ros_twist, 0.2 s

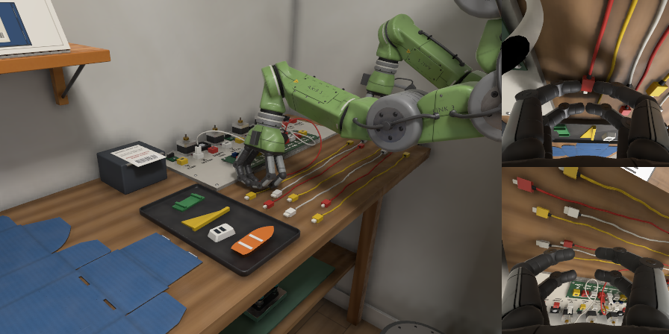R 403 -183 88, 12 12 -99, -34 94 7, 26, tips 18 -21 130, 18 21 131, -18 21 130, -18 -21 131. L 488 217 4, -1 31 -95, -100 -3 0, 14, tips 18 17 130, 18 -13 130, -18 -8 130, -18 8 131. Base. Camera -28 831 416, 60 -69 -41, -75 -66 1

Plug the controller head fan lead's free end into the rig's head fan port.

right_twist: {linear: {x: 0.000, y: 0.000, z: 0.000}, angular: {x: 0.00, y: 0.00, z: 0.00}}
right_gripper: {position: 0.026}
right_thumb: {thumb_x: 0.000, thumb_y: 0.000, thumb_z: 0.000}
right_index: {index_x: 0.000, index_y: 0.000, index_z: 0.000}
right_middle: {middle_x: 0.000, middle_y: 0.000, middle_z: 0.000}
right_ring: {ring_x: 0.000, ring_y: 0.000, ring_z: 0.000}
left_twist: {linear: {x: 0.000, y: 0.000, z: 0.000}, angular: {x: 0.00, y: 0.00, z: 0.00}}
left_gripper: {position: 0.016}
left_thumb: {thumb_x: 0.000, thumb_y: 0.000, thumb_z: 0.000}
left_index: {index_x: 0.000, index_y: 0.000, index_z: 0.000}
left_middle: {middle_x: 0.000, middle_y: 0.017, middle_z: 0.002}
left_ring: {ring_x: 0.000, ring_y: -0.017, ring_z: 0.001}
cmd_vel: {linear: {x: 0.000, y: 0.000}, angular: {z: 0.00}}
